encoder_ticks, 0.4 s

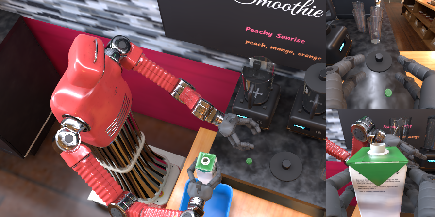R joints 58 23 -17 67 -64 94 -153, 595 -125 195, -12 99 -10, 99 12 0, 60, tips 18 -40 146, 18 36 146, -18 36 146, -18 -40 146. L joints 55 1 -31 94 -3 -83 120, 719 51 170, 89 -4 -46, -5 -100 0, 58, tips 18 37 146, 18 -37 146, -18 -37 146, -18 37 146. Torso joints 460. Camera 908 -673 1757, -32 40 -86, 91 39 -15
2708,2311,1856,2806,1318,3114,306,60,18,-40,146,18,36,146,-18,36,146,-18,-40,146,2674,2055,1695,3116,2017,1098,3410,58,18,37,146,18,-37,146,-18,-37,146,-18,37,146,460

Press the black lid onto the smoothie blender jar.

2708,2311,1855,2807,1319,3114,308,45,18,-14,140,18,-2,134,-18,-2,133,-18,0,133,2743,2022,1706,2833,2038,1289,3399,58,18,37,147,18,-37,146,-18,-37,146,-18,37,146,461
